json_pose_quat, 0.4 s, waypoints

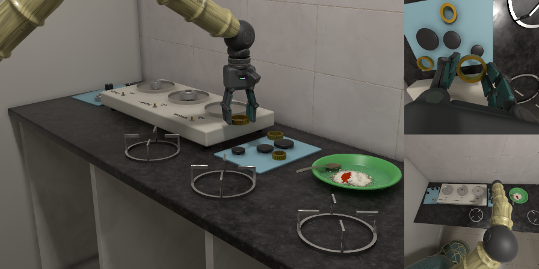R 736 -643 115, 0 0 -100, -84 54 0, 58. Base. Camera -444 -1576 597, 69 64 -34, 67 -74 -2
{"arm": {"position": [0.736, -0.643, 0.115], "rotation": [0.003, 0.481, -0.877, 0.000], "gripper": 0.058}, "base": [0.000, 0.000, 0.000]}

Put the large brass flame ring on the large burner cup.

{"arm": {"position": [0.796, -0.508, 0.142], "rotation": [-0.002, 0.597, -0.802, -0.004], "gripper": 0.050}}
